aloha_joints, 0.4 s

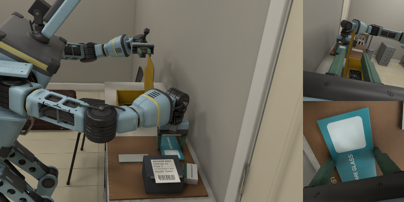R joints 114 36 -82 70 85 -93 -55, 626 -273 22, -1 1 -100, -100 1 1, 80. L joints 92 47 -43 78 149 -73 111, 578 205 242, -1 -100 0, -100 1 0, 34. Torso joints 372. Base. Camera 340 -1285 717, 17 88 -43, 99 -15 8
[1.604, 0.827, -0.755, 1.369, 2.597, -1.269, 1.934, 0.31, 1.990, 0.625, -1.437, 1.229, 1.485, -1.615, -0.965, 0.72, 0.372, 0.000, 0.000, 0.000]

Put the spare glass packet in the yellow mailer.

[1.604, 0.828, -0.755, 1.369, 2.598, -1.269, 1.934, 0.31, 2.039, 0.615, -1.408, 1.272, 1.508, -1.687, -0.910, 0.70, 0.372, 0.000, 0.000, 0.000]
